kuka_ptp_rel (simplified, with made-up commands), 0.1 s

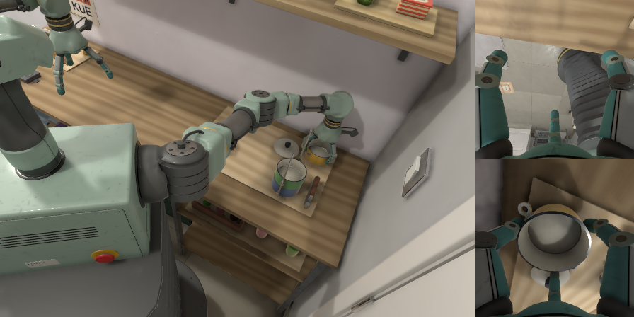R joints 72 34 93 56 76 102 -75, 343 -740 46, 2 -6 -100, -67 74 -6, 95, tips 0 -57 147, 47 27 147, -47 27 147. L joints 111 19 -96 88 -107 112 -58, 507 60 299, 0 0 -100, 0 -100 0, 142, tips 0 82 147, 71 -41 147, -71 -41 147. Torso joints 371. Base. Camera -298 -219 854, 61 -19 -77, -18 -98 10

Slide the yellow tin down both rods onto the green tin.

R: PTP_REL {A1 0.74, A2 -0.28, A3 -0.32, A4 0.89, A5 -0.76, A6 0.56, A7 -0.74}
R: GRIP(79.7)
